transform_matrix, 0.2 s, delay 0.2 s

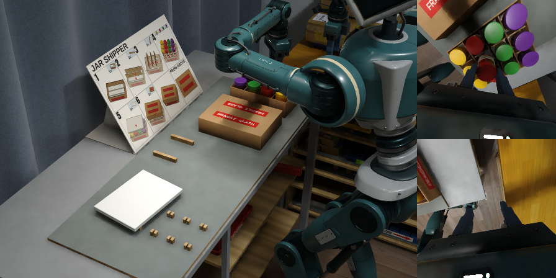R 383 -290 125, 0 0 -100, 26 -96 0, 60. L 430 -34 134, 0 0 -100, 87 -49 0, 41. Base. Camera -711 1377 1120, 59 -57 -58, -70 -72 0
right matrix: 0.964 0.265 0.001 0.383 0.265 -0.964 -0.002 -0.290 0.000 0.002 -1.000 0.125; gripper: 0.060
left matrix: 0.494 0.870 -0.002 0.430 0.870 -0.494 -0.004 -0.034 -0.005 0.000 -1.000 0.134; gripper: 0.041
base: 0.000 0.000 0.000

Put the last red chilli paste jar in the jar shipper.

left matrix: 0.494 0.869 0.001 0.430 0.869 -0.494 -0.005 -0.034 -0.004 0.004 -1.000 0.101; gripper: 0.036
